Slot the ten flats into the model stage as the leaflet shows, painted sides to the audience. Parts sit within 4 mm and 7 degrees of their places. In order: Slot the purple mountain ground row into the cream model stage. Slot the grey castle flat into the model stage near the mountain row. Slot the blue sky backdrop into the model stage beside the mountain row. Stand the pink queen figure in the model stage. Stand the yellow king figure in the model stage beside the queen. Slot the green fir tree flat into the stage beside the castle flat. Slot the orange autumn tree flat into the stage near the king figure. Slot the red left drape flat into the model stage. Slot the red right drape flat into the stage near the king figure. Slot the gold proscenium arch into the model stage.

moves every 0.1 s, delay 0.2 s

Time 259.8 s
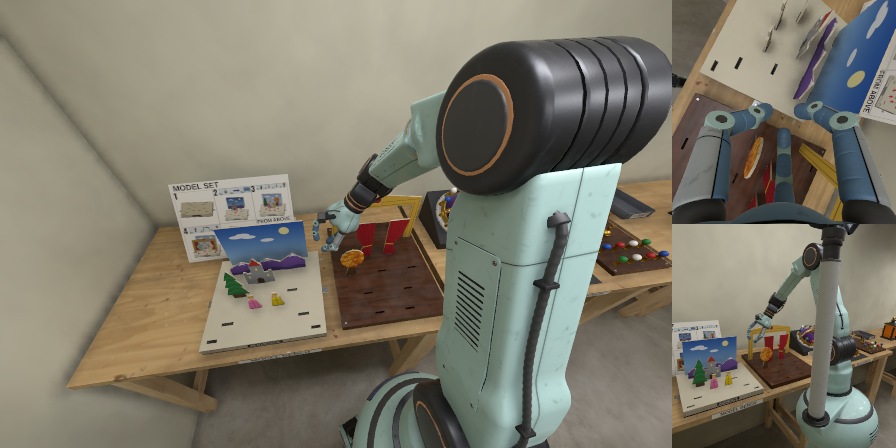C545 R496627357448585493486499599029t500477646i519511647m481511647e538519294

R538508509
R526511506500500500500
R513514504
R504516502
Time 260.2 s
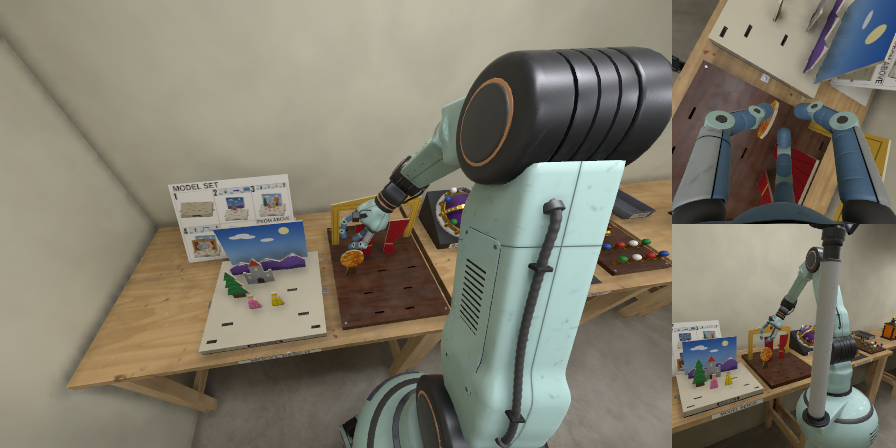C545 R513631361447585494486498599029t500477646i519511647m481511647e544521299

R501512500
R500505500
hold
R499501500
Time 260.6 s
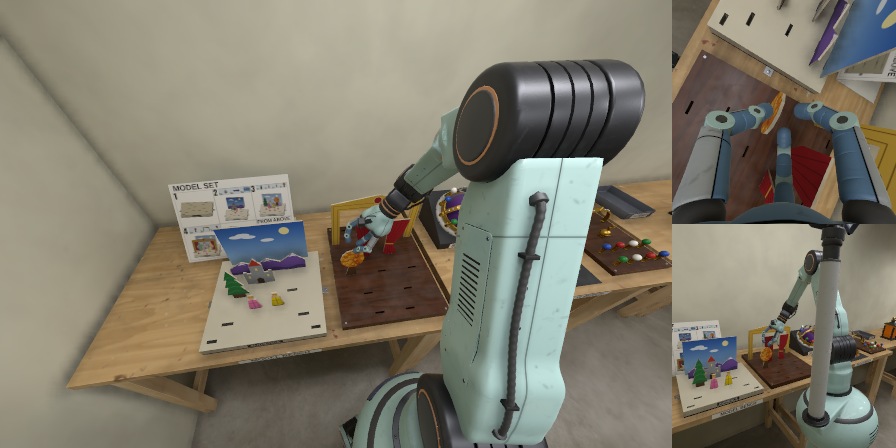C545 R515636361447585494486499599029t500477646i519511647m481511647e544523302

hold
R500500500
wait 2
R500508500t500505500i496498500m504497500
R501517500
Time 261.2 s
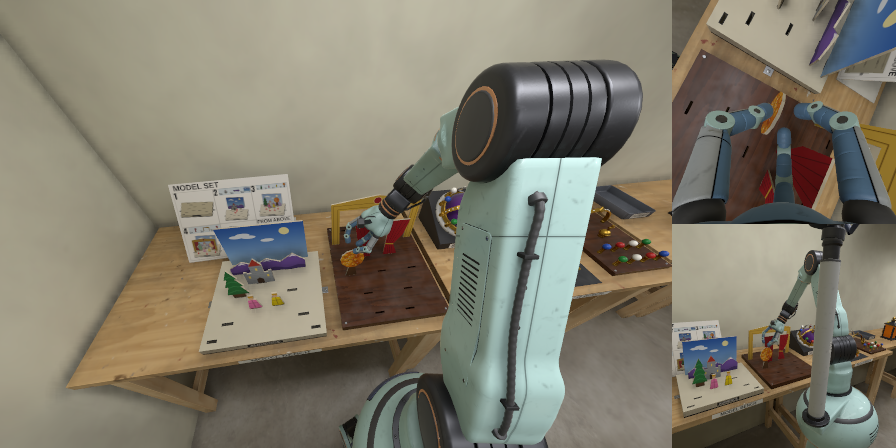C545 R515636361447585494486498599029t500477646i519511647m481511647e544523302

R501520500500499500500t500505500i495497500m505497500
R501519500t500505500i495497500m505497500
R500514500t500505500i495497500m505498500
R500509500t500505500i495497500m505497500
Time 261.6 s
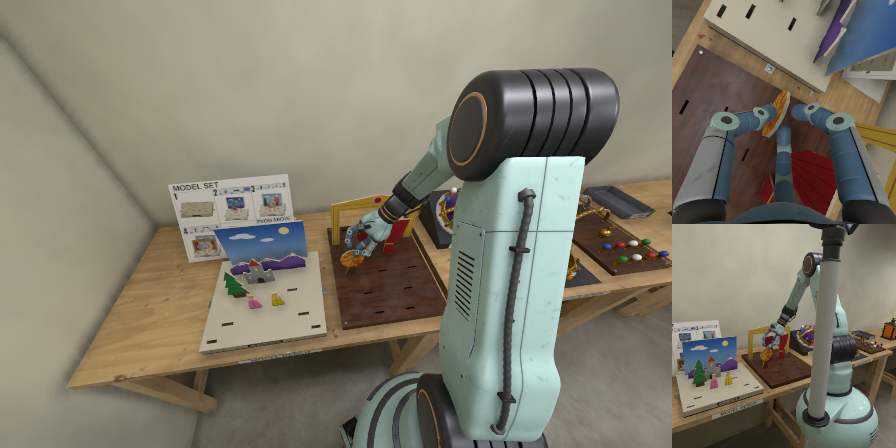C545 R515643361447585493485498599018t500483646i515509647m485508647e544526307

R500505500t500505500i495497500m505497500
R500503500t500501500i495497500m505497500
Rt500499499i494496499m501500499
Rt500502499i498498499m502498499
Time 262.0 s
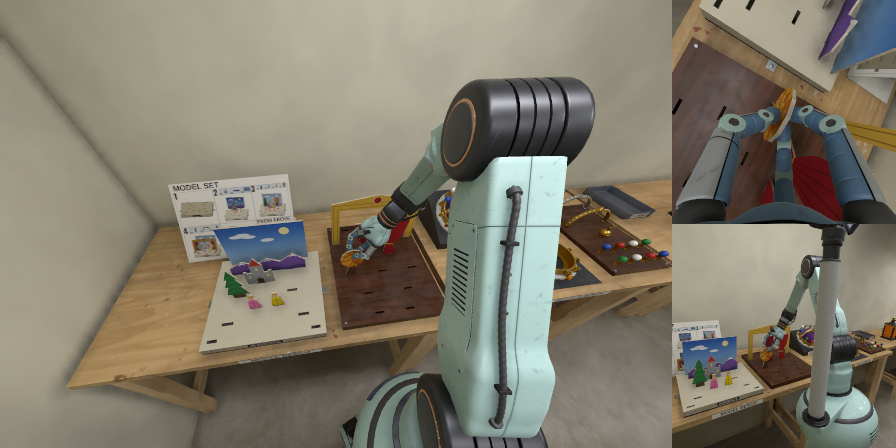C545 R515646361447585493485498599007t500488647i510506647m490506647e544527309

Rt500512495i489493493m512493493
Rt500520490i479487483m522487484
Rt500524486i473483476m527483477
hold
